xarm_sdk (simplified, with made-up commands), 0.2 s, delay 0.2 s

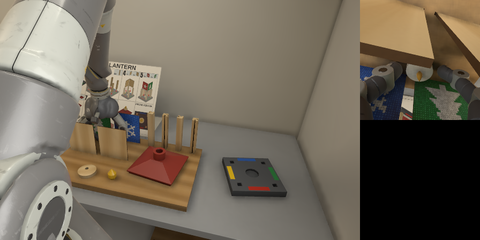R 462 485 51, 10 9 -99, -65 76 0, 53, tips 0 -39 176, 30 125 156, 0 37 178, -30 125 156. Camera 61 -220 537, 67 58 -46, 67 -74 5
arm.set_servo_cartesian([462.5, 484.8, 51.0, 180.0, 7.8, -139.2])
arm.set_gripper_position(294)
arm.move_thumb(0.0, -39.2, 176.2)
arm.move_index(30.3, 125.2, 156.4)
arm.move_middle(0.0, 36.8, 177.9)
arm.move_ring(-30.3, 125.2, 156.4)

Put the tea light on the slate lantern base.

arm.set_servo_cartesian([462.5, 484.6, 51.1, 179.9, 7.8, -139.3])
arm.set_gripper_position(214)
arm.move_thumb(0.0, -30.0, 175.2)
arm.move_index(30.3, 125.2, 156.5)
arm.move_middle(0.0, 28.8, 177.9)
arm.move_ring(-30.3, 125.2, 156.5)
